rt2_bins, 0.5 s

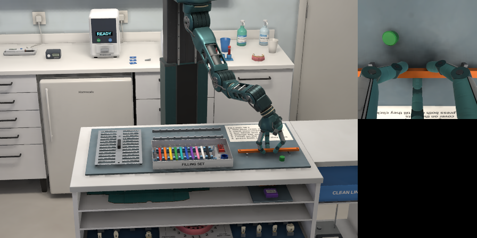R 658 129 31, 0 0 -100, -67 -74 0, 30, tips 0 -28 152, 24 14 152, -12 7 153. Base. Camera 2624 -856 1139, -87 26 -41, 29 96 0

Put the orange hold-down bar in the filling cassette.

0 127 119 163 128 128 128 229 128 128 128 128 128 128 128 128 128 128 128 128
